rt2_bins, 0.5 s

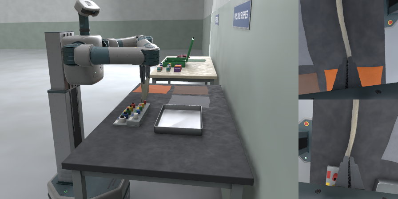R 396 111 154, 0 0 -100, 100 0 0, 2. L 396 312 154, 0 0 -100, -100 0 0, 2. Base. Camera 737 -1613 534, -16 95 -28, 99 17 -1

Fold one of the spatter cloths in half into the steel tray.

0 138 128 159 128 128 128 255 139 128 160 128 128 128 253 128 128 128
